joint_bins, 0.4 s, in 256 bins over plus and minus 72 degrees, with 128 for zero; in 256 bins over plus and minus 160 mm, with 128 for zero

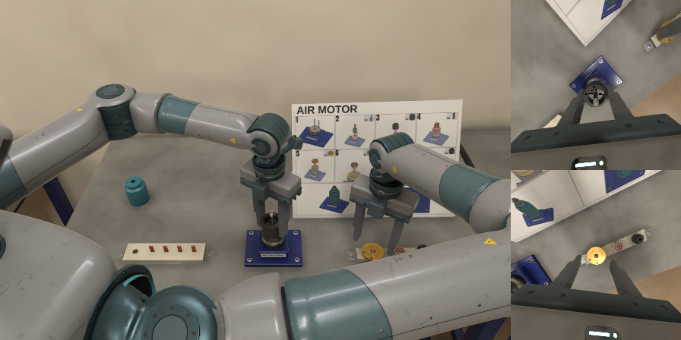R joints 109 65 -121 108 -87 74 -125, 543 -438 910, 0 0 -100, -27 -96 0, 70. L joints 90 -10 -92 84 -90 88 -103, 499 -206 940, 0 0 -100, -30 -96 0, 52. Torso joints 698. Base. Camera -98 -412 1654, 71 28 -65, 32 -94 -6

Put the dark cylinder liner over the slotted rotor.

128 128 128 128 128 128 128 139 127 128 127 128 127 127 128 83 128 128 128 128
